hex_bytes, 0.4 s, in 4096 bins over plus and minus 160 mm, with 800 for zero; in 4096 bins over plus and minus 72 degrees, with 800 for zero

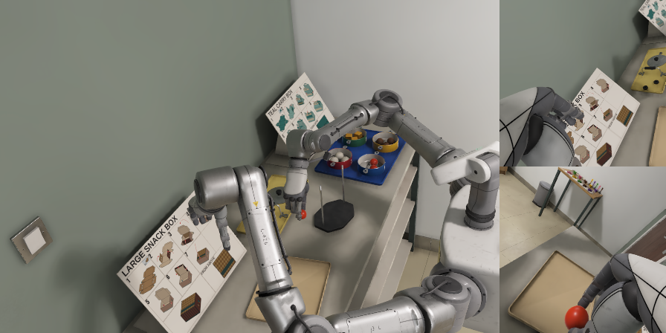R 16 994 1145, -1 100 0, -38 0 -93, 15, tips 15 28 134, 16 71 136, 7 47 74, -11 44 66. L -195 744 829, 0 100 1, 53 0 -85, 104, tips 9 10 133, 25 -112 135, 6 -113 135, -11 -113 131. Base. Camera 1995, -9 56 82, 99 15 0

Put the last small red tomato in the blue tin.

8E03B662E7F38017E3FF08008008008008008008008008008008008008037FD800800800800000800800800800800800800800800800800800800800800
